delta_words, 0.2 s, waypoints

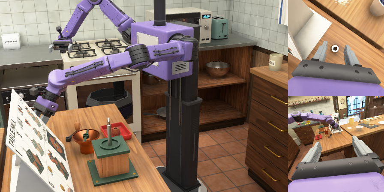R -475 408 1769, 7 7 -99, -100 -1 -7, 94. L -450 582 1167, -44 79 -42, -69 0 73, 52. Base. Camera 650, -1 36 93, 100 2 0

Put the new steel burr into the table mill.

R left 1 near 1 L left 5 down 33 near 4 tipaway 0 B500500500
